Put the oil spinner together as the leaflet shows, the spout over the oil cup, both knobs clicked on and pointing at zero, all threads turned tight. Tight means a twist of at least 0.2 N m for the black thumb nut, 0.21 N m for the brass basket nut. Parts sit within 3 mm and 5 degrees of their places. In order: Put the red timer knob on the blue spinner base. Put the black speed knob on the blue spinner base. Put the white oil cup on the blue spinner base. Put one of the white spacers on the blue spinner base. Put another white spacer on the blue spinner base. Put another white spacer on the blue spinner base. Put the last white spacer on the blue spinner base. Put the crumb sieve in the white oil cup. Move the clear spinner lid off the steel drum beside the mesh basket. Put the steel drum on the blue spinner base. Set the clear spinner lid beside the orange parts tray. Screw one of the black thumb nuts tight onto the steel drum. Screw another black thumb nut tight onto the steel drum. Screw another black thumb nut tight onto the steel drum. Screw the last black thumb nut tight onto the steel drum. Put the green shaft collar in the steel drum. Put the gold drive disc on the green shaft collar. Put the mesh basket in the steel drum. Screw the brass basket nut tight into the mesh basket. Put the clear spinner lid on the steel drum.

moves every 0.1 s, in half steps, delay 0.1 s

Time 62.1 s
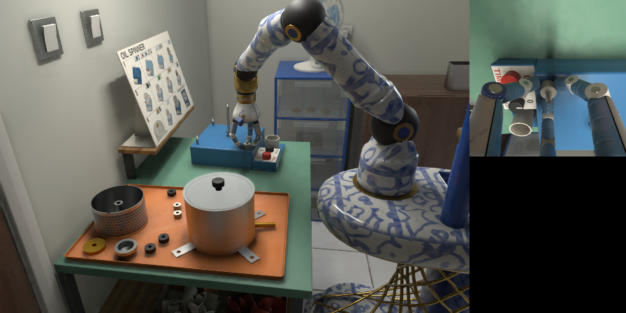C526 R503628534500600500430500572018t500482643i514508644m485508643e533526470

R503476499500498500500t500494503i506504503m494504503
R504454493500492500500t500493504i508505504m493504504e519482487
R510432480500478500500i508506503m493505504
R518422464500462500500t500498501i503502501m498501501
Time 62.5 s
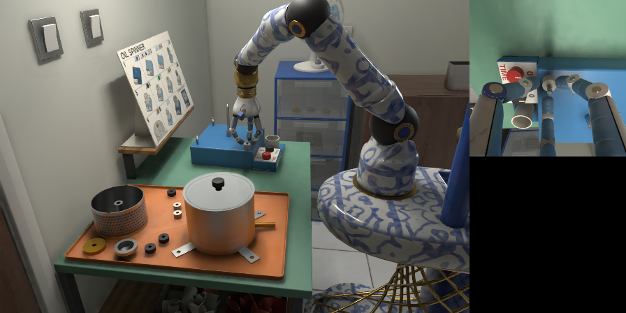C526 R504620532500600500425500566032t500477647i521512647m479512647e538521467

R527430446500442500500i499500500
R535448429501426498500t500501499i498499499
R536470419501418498500
R534486416499414497500
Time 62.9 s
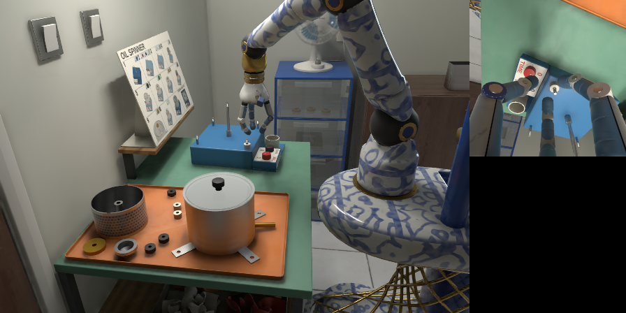C526 R511609518499600501403499523031t500477646i520512647m479512647e559509463

R530500417499412497500
R529508415499412497500m501500500
R527514414501414498500
R526518416501414498500
